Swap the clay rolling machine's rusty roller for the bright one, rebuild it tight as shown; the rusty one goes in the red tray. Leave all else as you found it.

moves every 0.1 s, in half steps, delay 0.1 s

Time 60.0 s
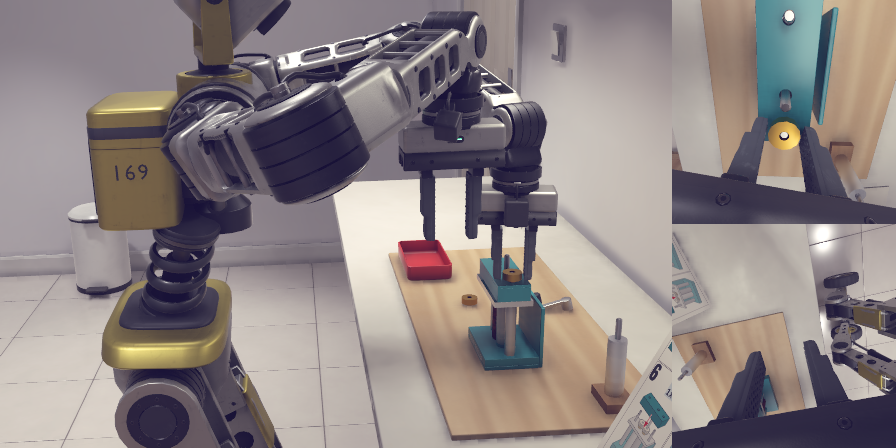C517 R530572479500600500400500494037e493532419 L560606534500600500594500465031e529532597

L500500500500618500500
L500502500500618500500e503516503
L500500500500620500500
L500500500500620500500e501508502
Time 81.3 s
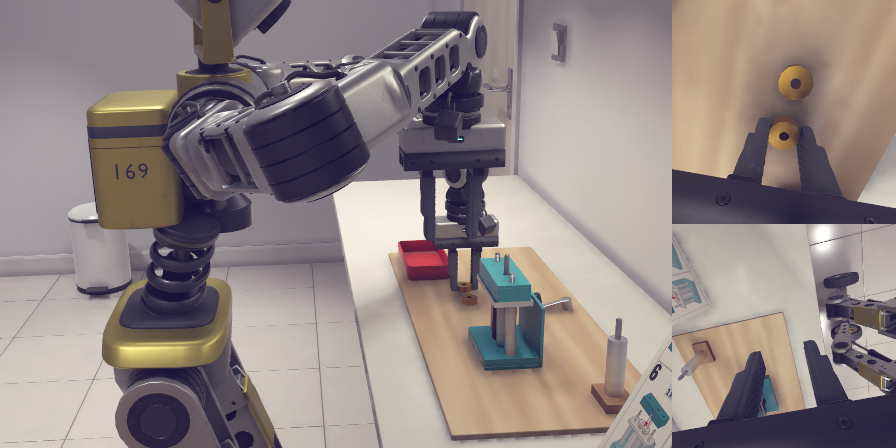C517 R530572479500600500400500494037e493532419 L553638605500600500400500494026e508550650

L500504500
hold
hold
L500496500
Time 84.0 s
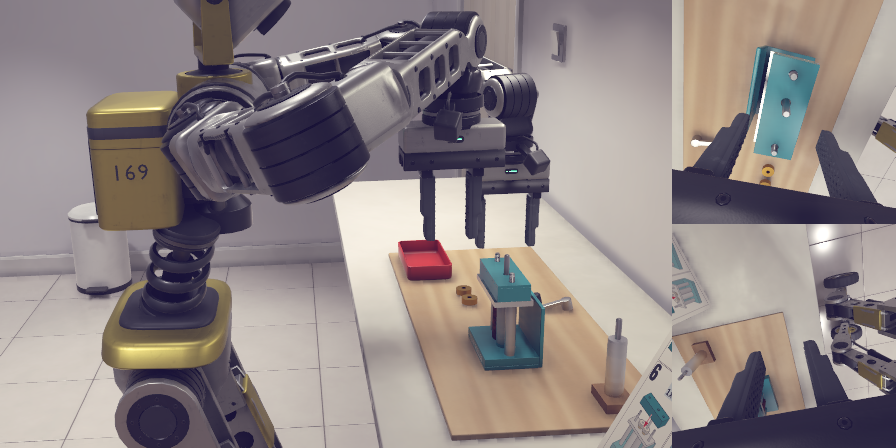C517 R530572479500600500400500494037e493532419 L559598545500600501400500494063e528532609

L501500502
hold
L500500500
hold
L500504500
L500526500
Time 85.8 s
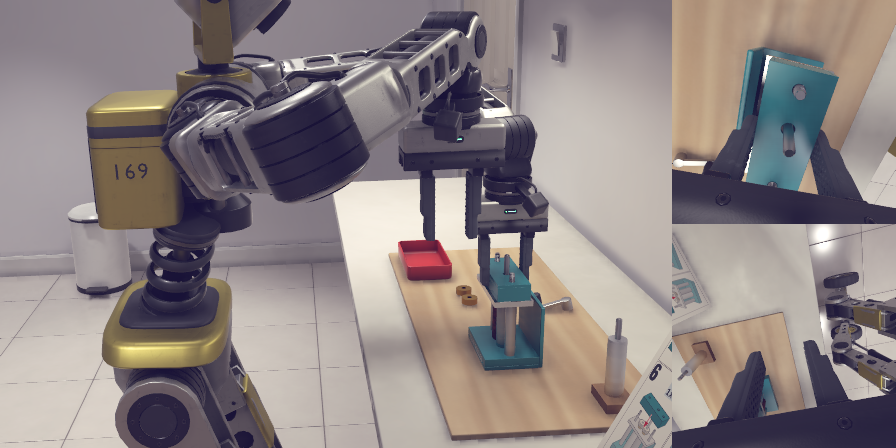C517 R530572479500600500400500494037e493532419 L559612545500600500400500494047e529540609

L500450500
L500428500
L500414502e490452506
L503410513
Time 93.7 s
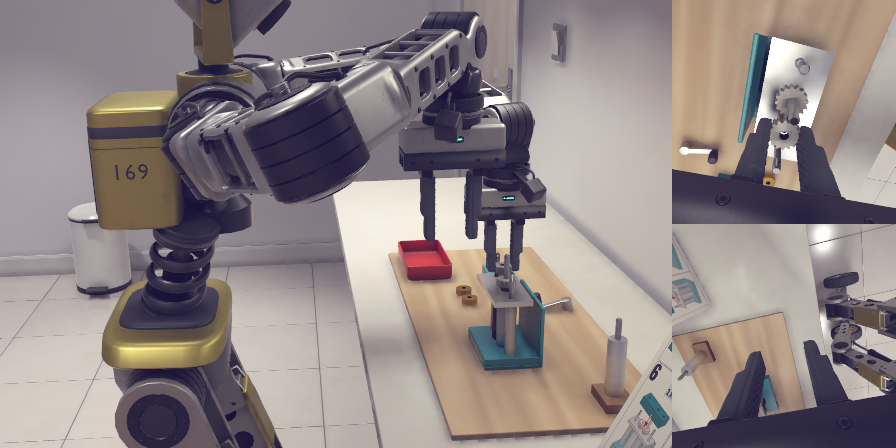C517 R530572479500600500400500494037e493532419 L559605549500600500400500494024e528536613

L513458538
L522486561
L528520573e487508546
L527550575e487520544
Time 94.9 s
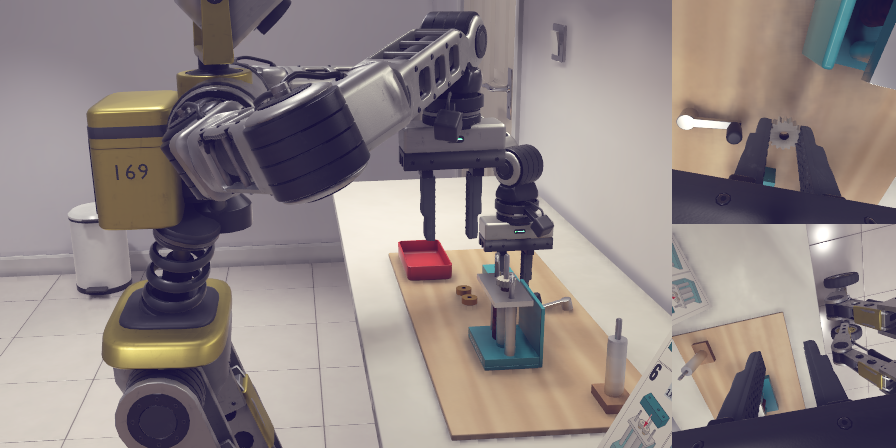C517 R530572479500600500400500494037e493532419 L570631578500600500400500494024e524551627

L500500500
hold
L500502502
L500516500
L500532500
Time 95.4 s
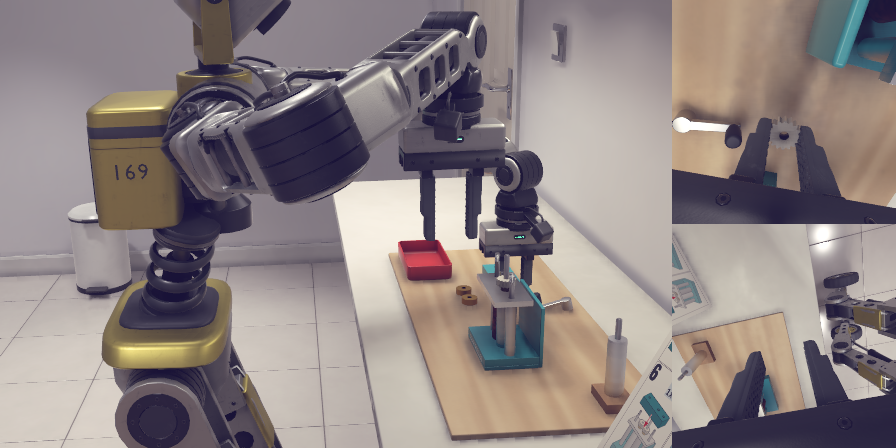C517 R530572479500600500400500494037e493532419 L570633578500600500400500494024e524552627

L500534500e502512492
L500526500
L500514500
L500508500500500500515
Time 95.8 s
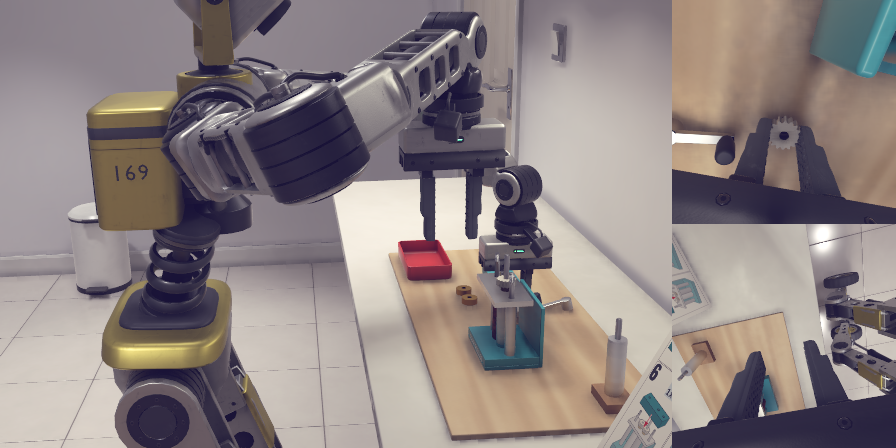C517 R530572479500600500400500494037e493532419 L570640578500600500400500494024e524555626

hold
hold
hold
L500496500
L500476500
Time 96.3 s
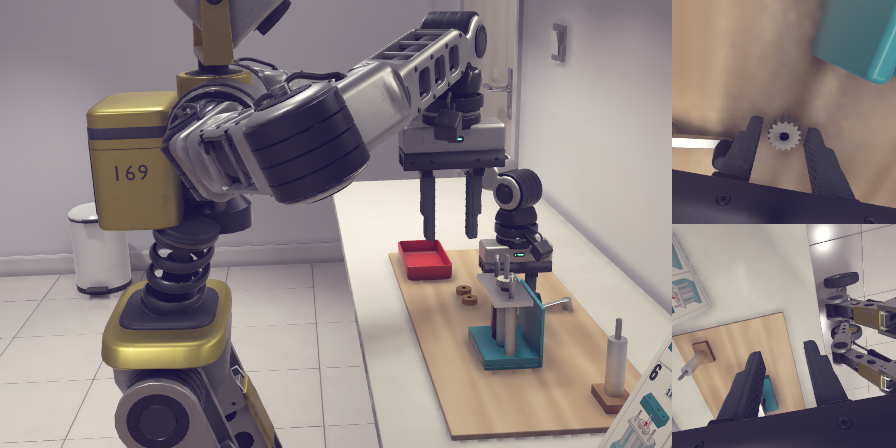C517 R530572479500600500400500494037e493532419 L570640578500600500400500494039e524555626

L500450498
L498422491
L496402485e500446508
L492390475e500438500
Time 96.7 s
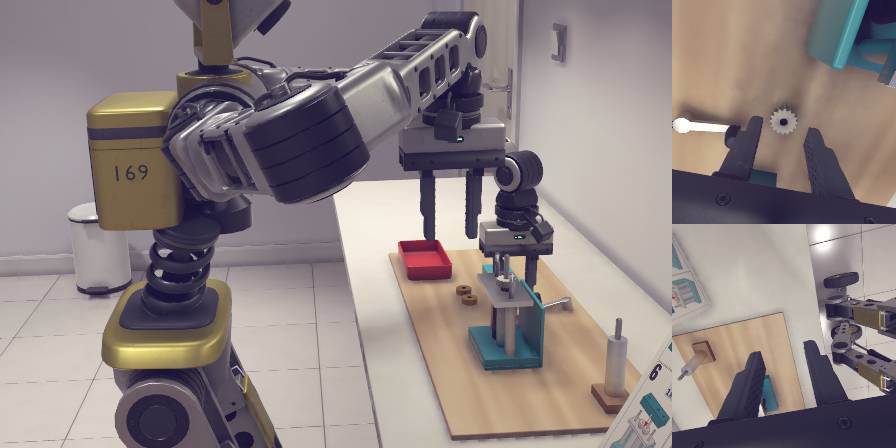C517 R530572479500600500400500494037e493532419 L570630577500600500400500494039e524551628

L489386462e503440488
L484398440e507448473
L479414419
L469444398
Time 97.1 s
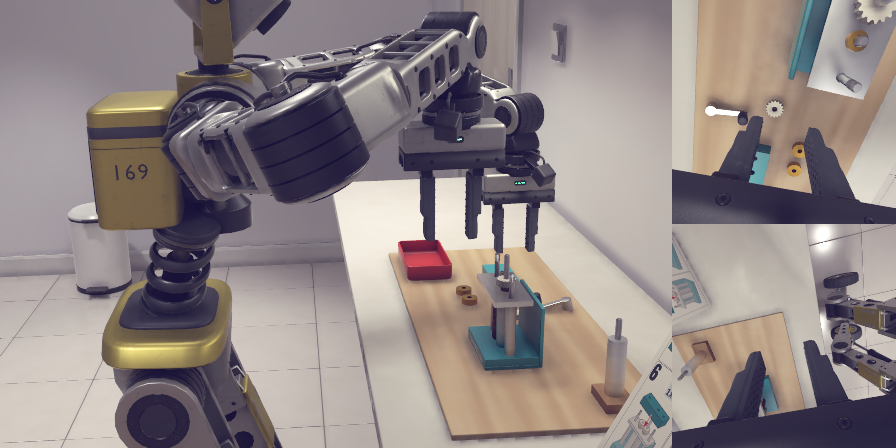C517 R530572479500600500400500494037e493532419 L567604566500600500400500494039e525535622

L467468389
L474486405e515490430
L480496429e509494445
L489502462e506502468
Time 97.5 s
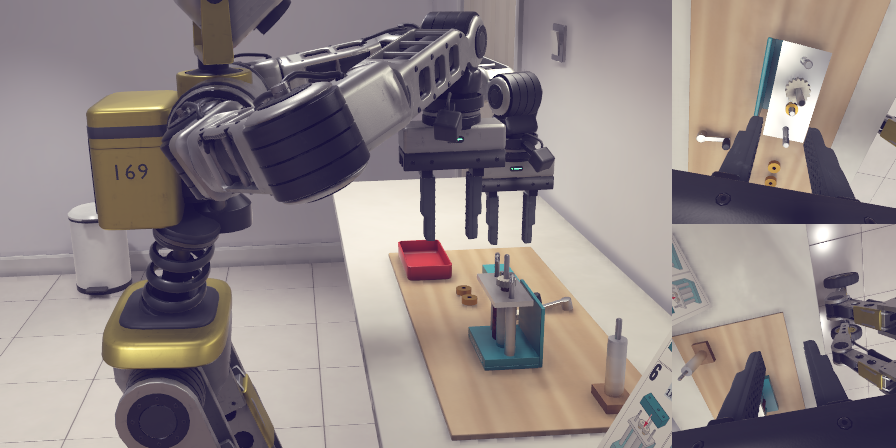C517 R530572479500600500400500494037e493532419 L561597547500600500400500494039e528533610

Le502504492
hold
hold
L500524500
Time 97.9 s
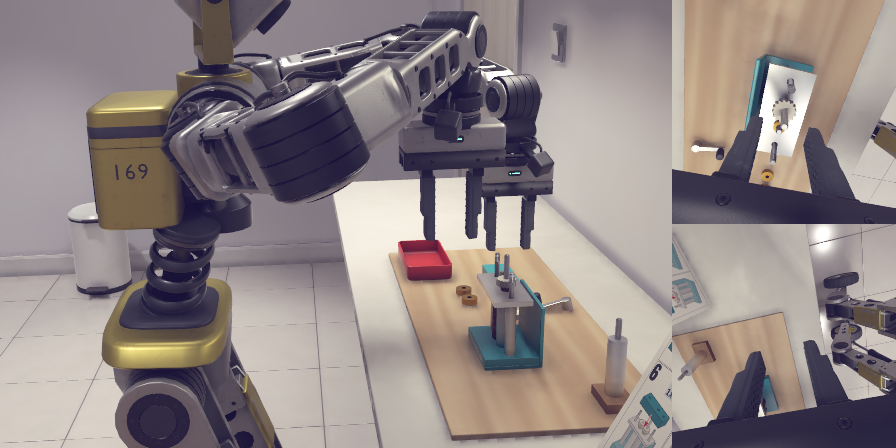C517 R530572479500600500400500494037e493532419 L559598542500600500400500494039e529534607

L500546500
L500552500
L500546500
L500534500e500510498
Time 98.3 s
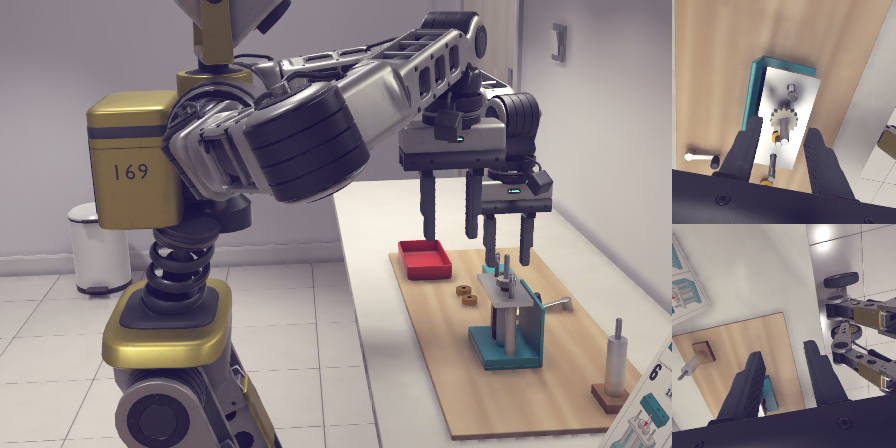C517 R530572479500600500400500494037e493532419 L559605542500600500400500494039e529538606

L500522500
L500512500
L500506500500500500461
hold
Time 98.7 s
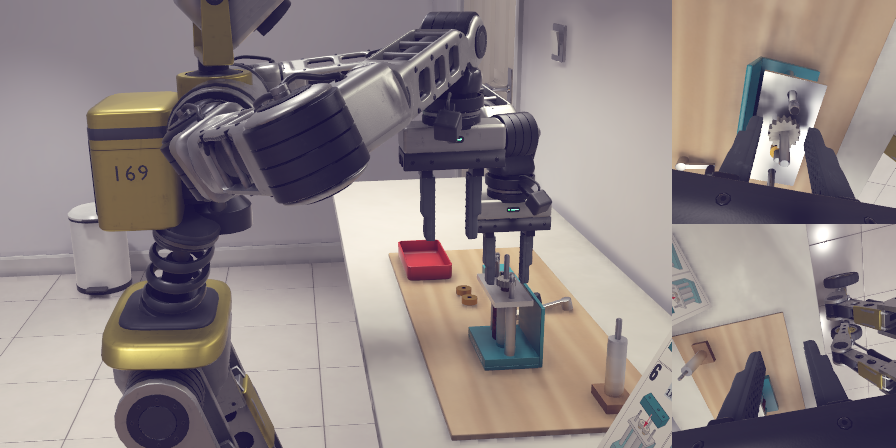C517 R530572479500600500400500494037e493532419 L559611542500600500400500494039e530540606

hold
hold
L500498500
L500480500
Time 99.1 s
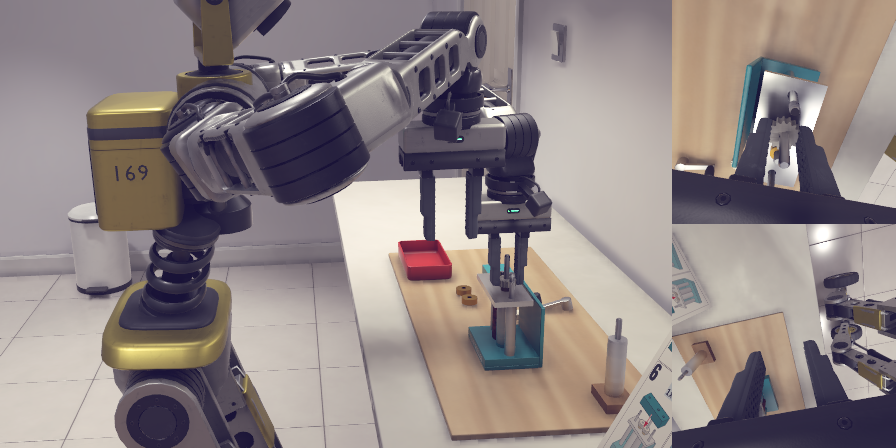C517 R530572479500600500400500494037e493532419 L559611542500600500400500494024e530540606

L500458500
L500438500
L499426504
L503432515
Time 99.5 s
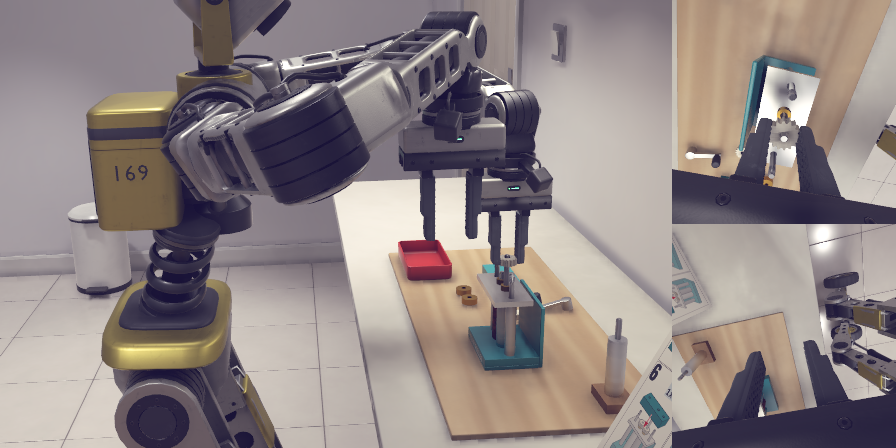C517 R530572479500600500400500494037e493532419 L559599542500600500400500494024e529534607

L506450532e489468528
L511472563
L513492590
L515510607
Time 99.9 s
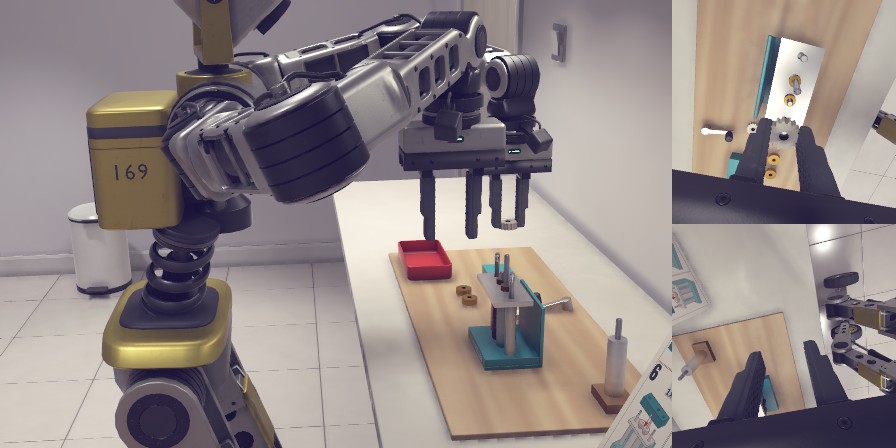C517 R530572479500600500400500494037e493532419 L561591552500600500400500494024e527530613

L517522609
L515546598e476522566
L513572583e479530552
L510592562e488538534
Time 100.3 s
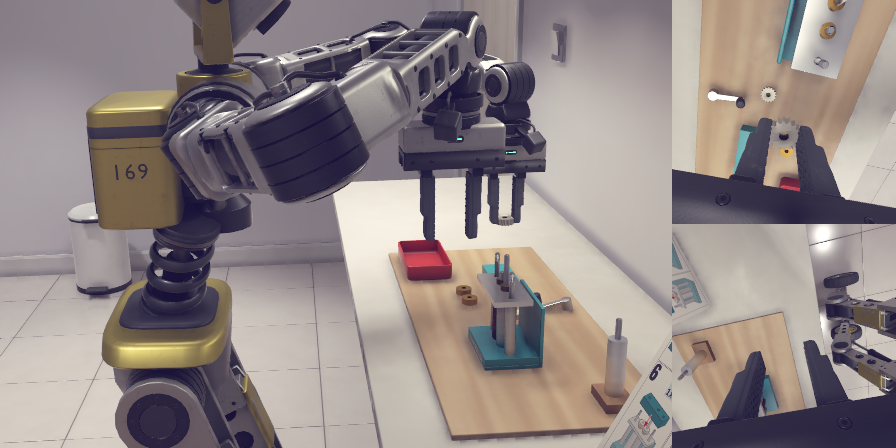C517 R530572479500600500400500494037e493532419 L564599574500600500400500494024e521534630

L507602547
L505606538500500500500
L505604532
L504586524
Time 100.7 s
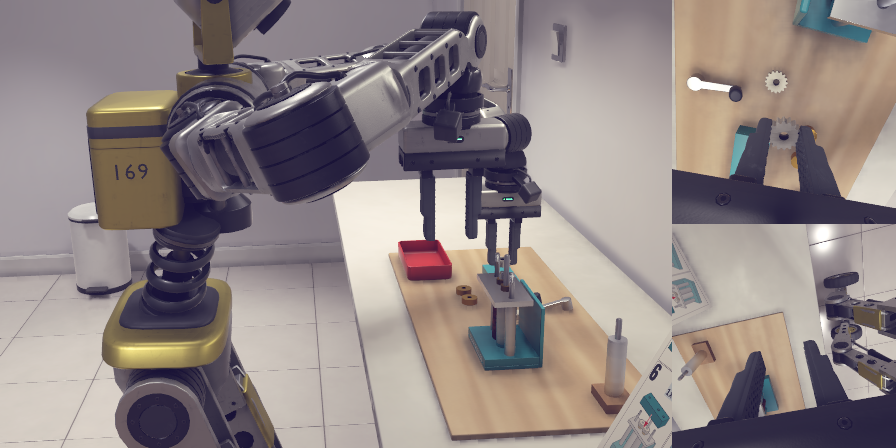C517 R530572479500600500400500494037e493532419 L566624585499600500400499494024e519547636

L502560517
L502530509
hold
L500500500
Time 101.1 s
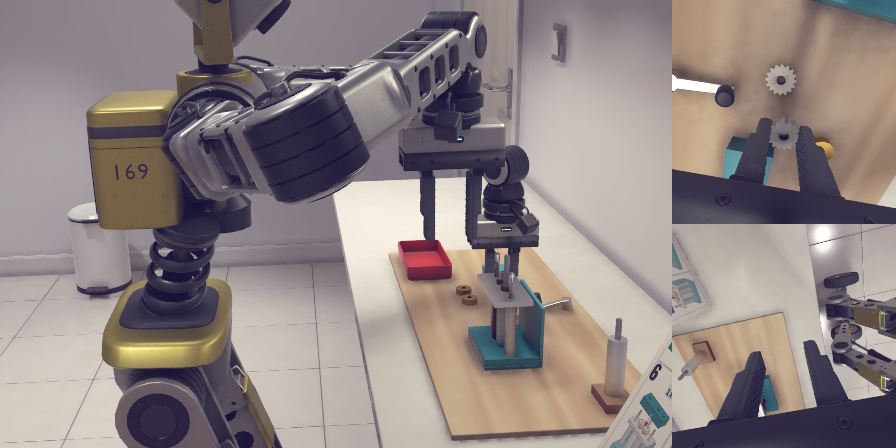C517 R530572479500600500400500494037e493532419 L566632588500600500400500494024e519551636

hold
L500502500
L500516500e503502495
L500532498
L500532498
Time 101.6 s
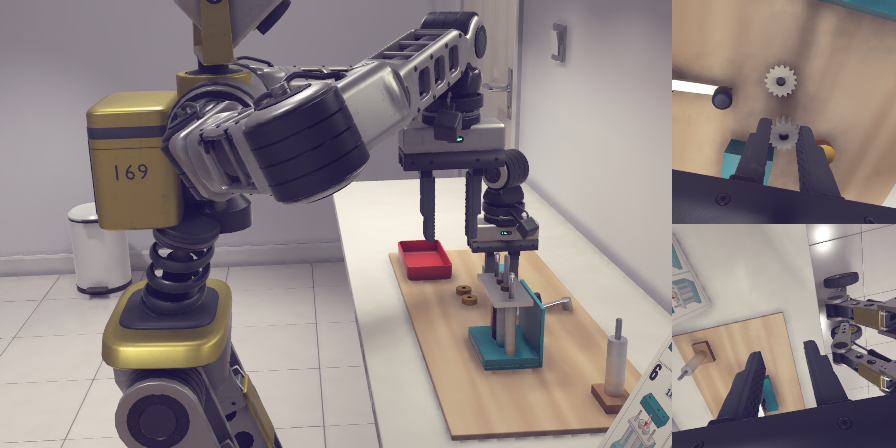C517 R530572479500600500400500494037e493532419 L566636588500600500400500494024e520553635

L498524500
L500514500
L500508500500500500515
L500504500
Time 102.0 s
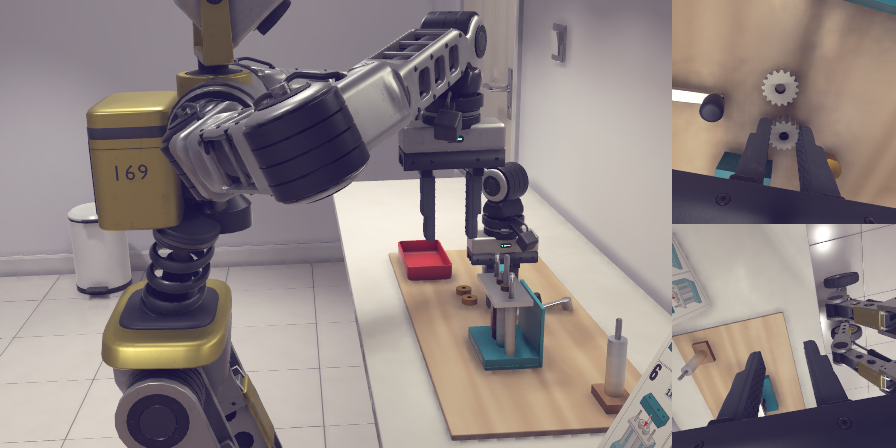C517 R530572479500600500400500494037e493532419 L566640587500600500400500494036e520555634

hold
hold
L500496500
L500478500
L500454498
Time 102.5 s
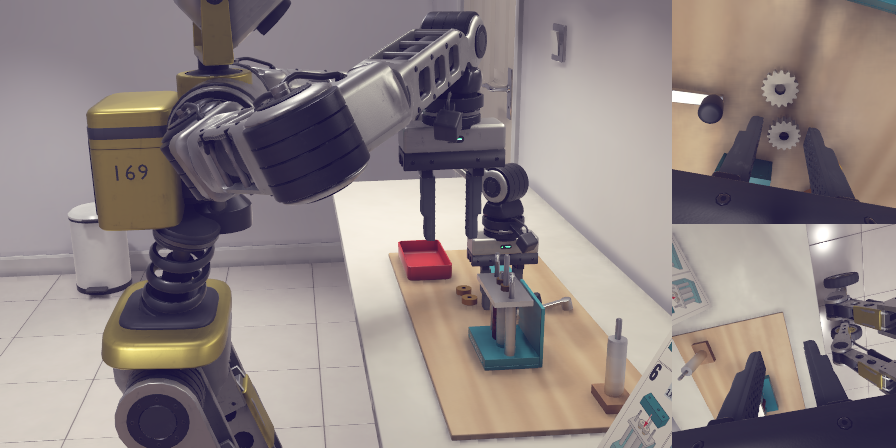C517 R530572479500600500400500494037e493532419 L566640587500600500400500494039e520555634

L497430481500500500497
L493412461e507452496
L490402448e511444482
L489400437500500500495
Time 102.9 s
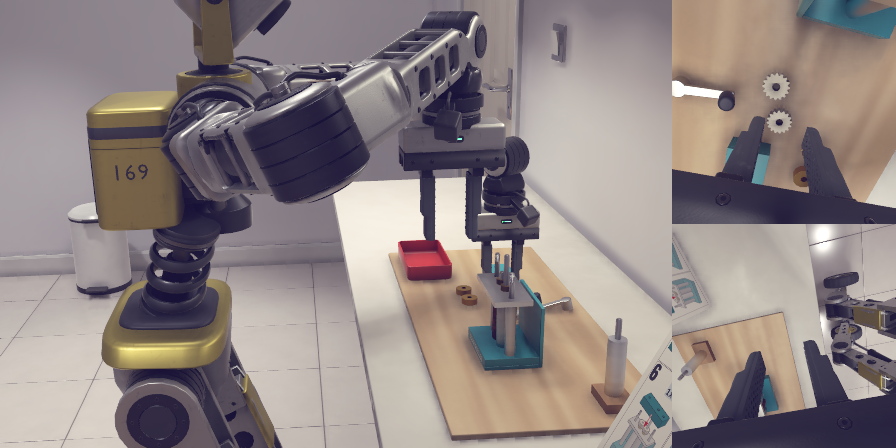C517 R530572479500600500400500494037e493532419 L566625583500600500400500494036e520547635

L487406429
L486414421
L483432409
L483450403e524472428
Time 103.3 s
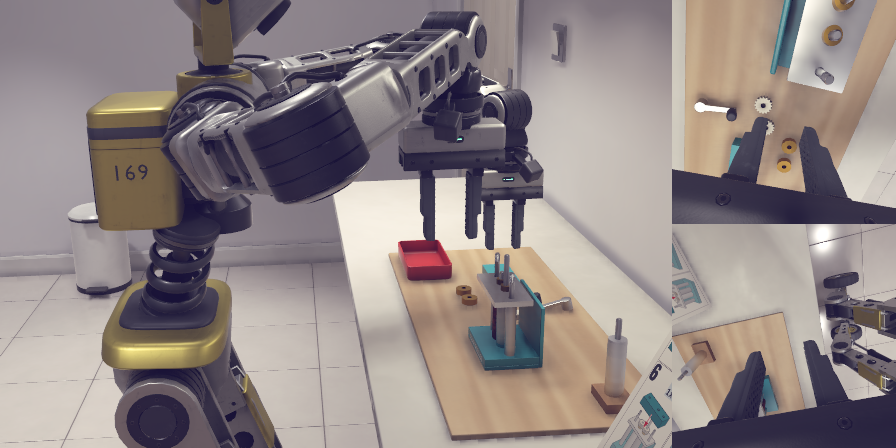C517 R530572479500600500400500494037e493532419 L562603566500600500400500494031e524536624

L484472416e518478436
L487488435
L494498466
L498502489
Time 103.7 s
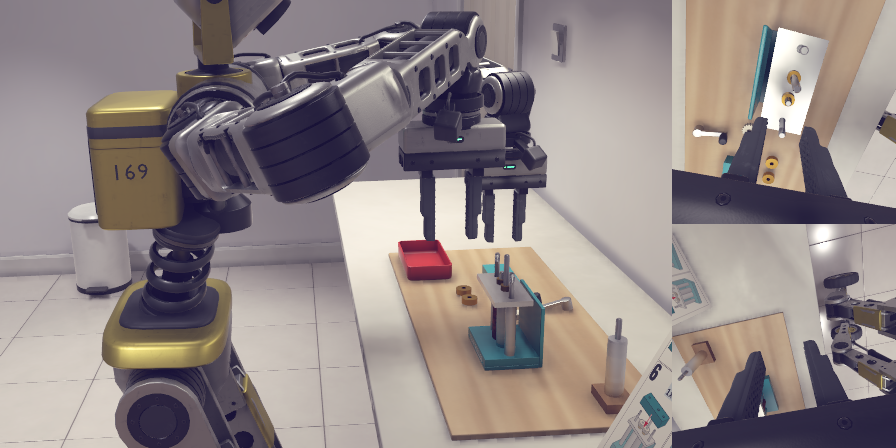C517 R530572479500600500400500494037e493532419 L559597549500600500400500494031e527533613

L500502500500500500500
hold
L500504500
L502528500
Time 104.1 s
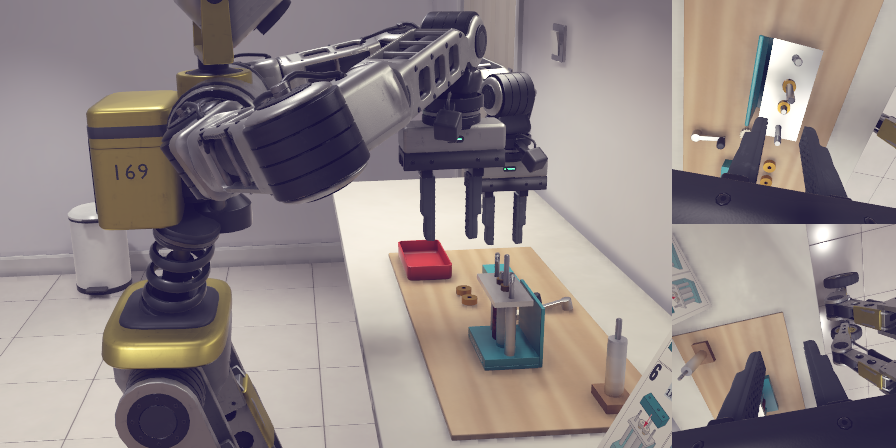C517 R530572479500600500400500494037e493532419 L559598549500600500400500494031e528533613

L500552500
L500560500
L500556500
L500540500
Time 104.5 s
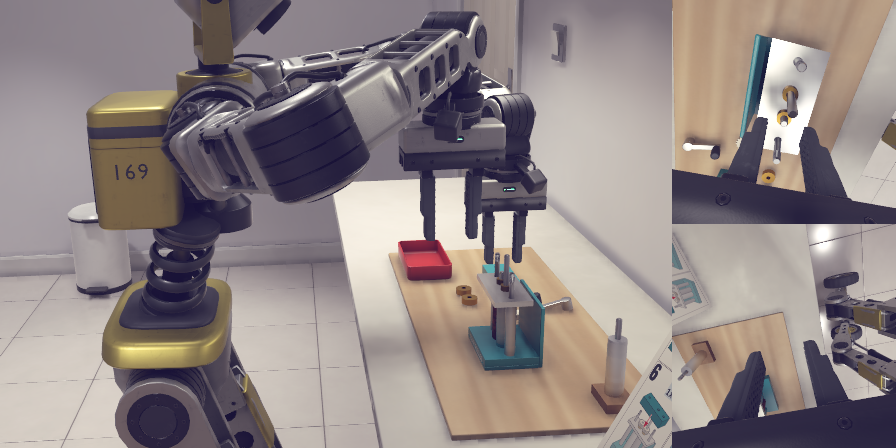C517 R530572479500600500400500494037e493532419 L559607549500600500400500494031e528538613

L500522500
L500512500
L500506500500500500469
L500504502
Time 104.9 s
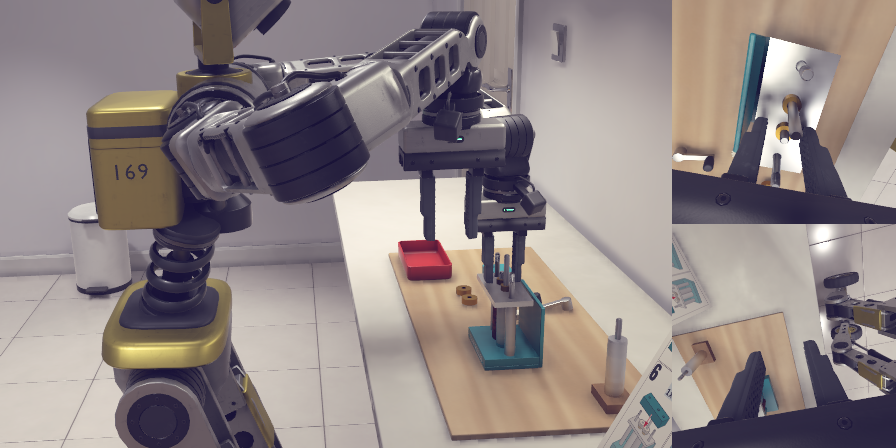C517 R530572479500600500400500494037e493532419 L559613548500600500400500494030e529542612

hold
hold
L500498500
L500480500
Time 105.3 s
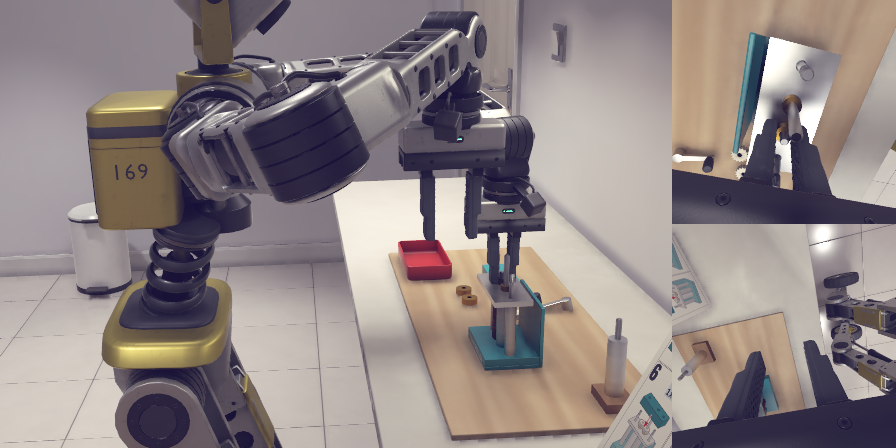C517 R530572479500600500400500494037e493532419 L559613549500600500400500494015e529542612

L500456500e498472501
L497436503e494460507
L492432508e493464513
L477452527e488474534
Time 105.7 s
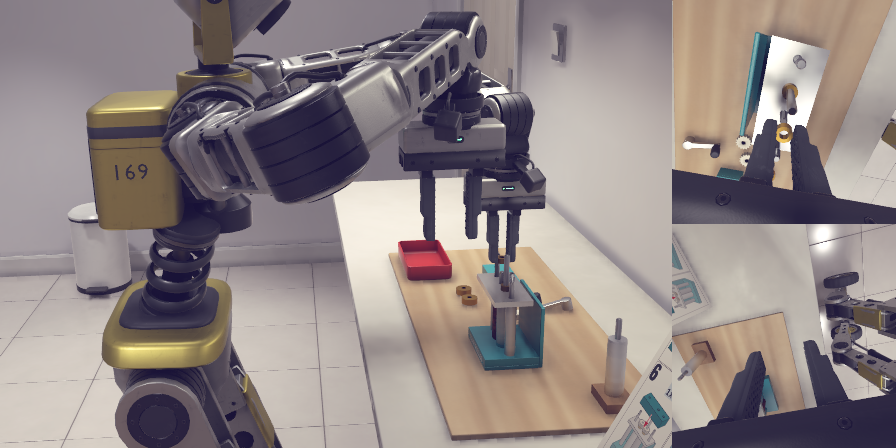C517 R530572479500600500400500494037e493532419 L559603549500600500400500494015e528537613

L460480548e480482557
L448518559e475496570
L445550565
L448576561
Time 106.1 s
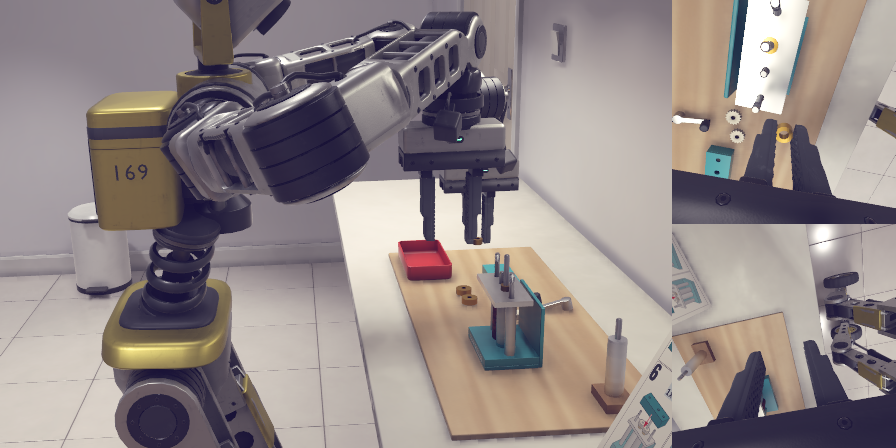C517 R530572479500600500400500494037e493532419 L549602560500600500400500494015e524533624

L454592555
L458600547
L461598542
L469580536e488536524
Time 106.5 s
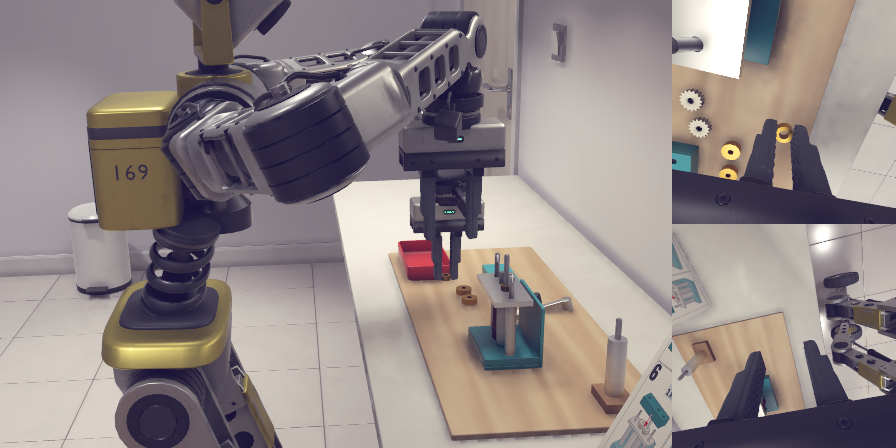C517 R530572479500600500400500494037e493532419 L539622571500600500400500494015e519542636

L479558526e490522514
L488530514
hold
L500500500
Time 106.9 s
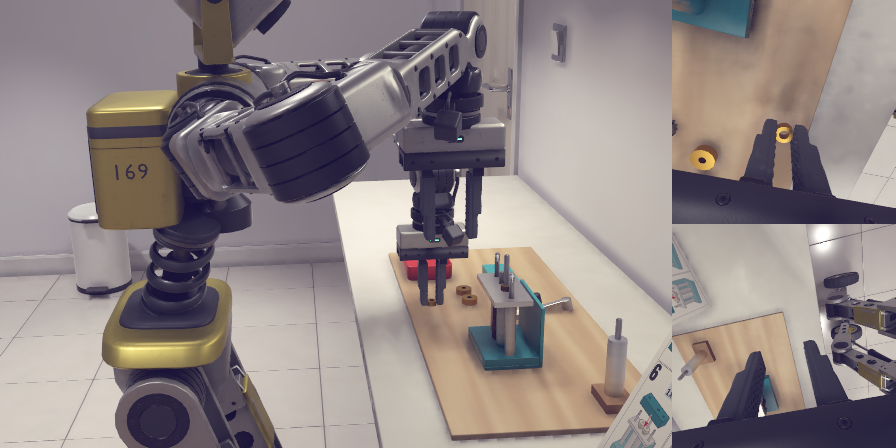C517 R530572479500600500400500494037e493532419 L535632576500600500400500494015e517548639

hold
L500502500
L500516500
L500532498
L500532498
L500524500
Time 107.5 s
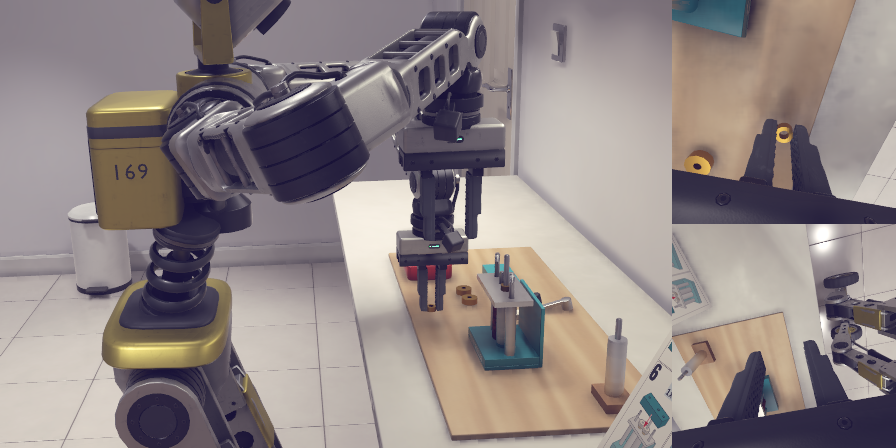C517 R530572479500600500400500494037e493532419 L535637576500600500400500494015e518551638

L500516502
L502508500500500500513
L500504500
hold
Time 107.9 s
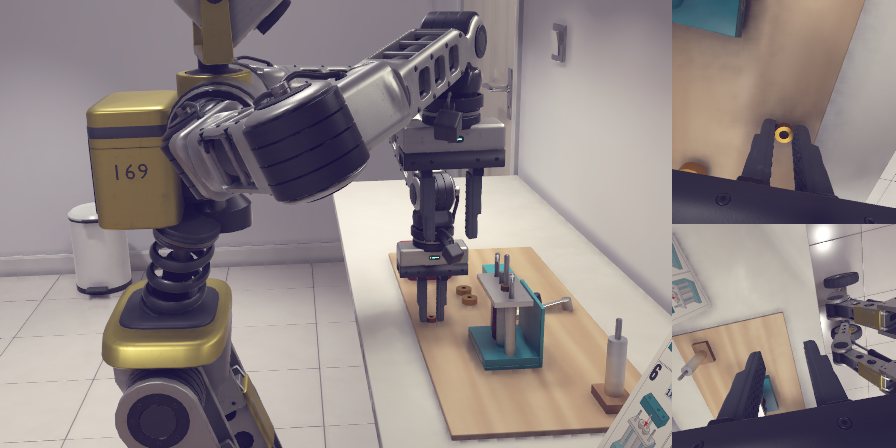C517 R530572479500600500400500494037e493532419 L536640576500600500400500494028e518552638

hold
L500494500
L500474500
L502450499
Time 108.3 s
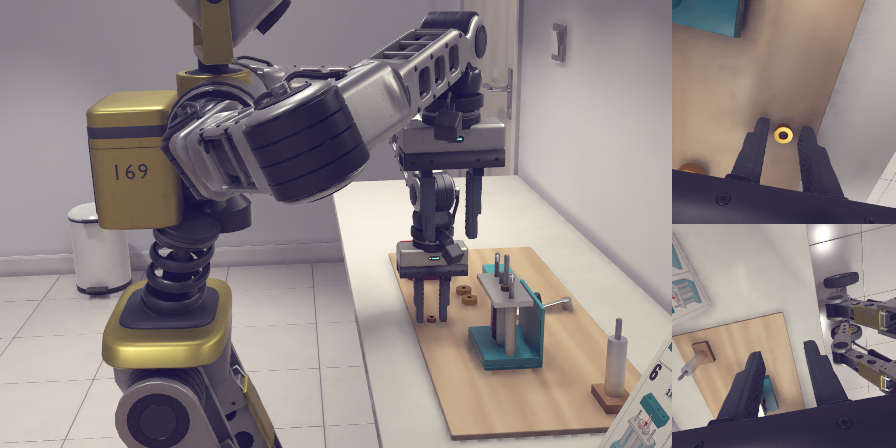C517 R530572479500600500400500494037e493532419 L535640576500600500400500494028e518552638

L512420486
L519398472e507446489
L526388461e512436478
L532388454500500500503
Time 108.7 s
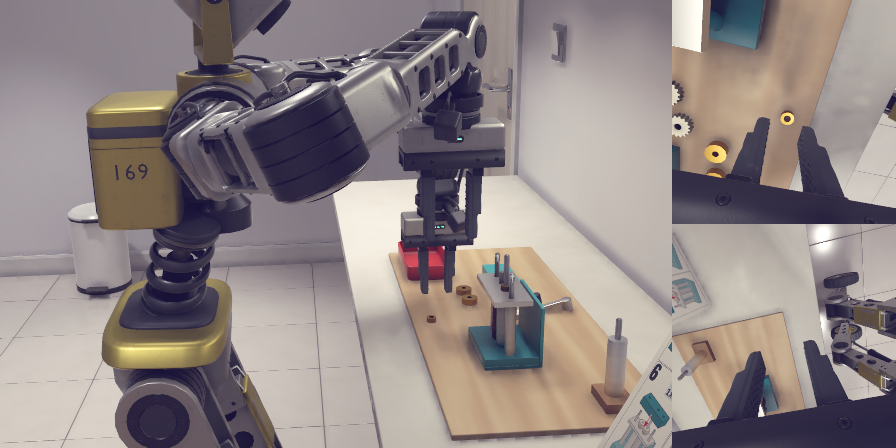C517 R530572479500600500400500494037e493532419 L538623573500600500400500494028e518544638

L541398442
L550414430
L560440414
L566468405e536492396
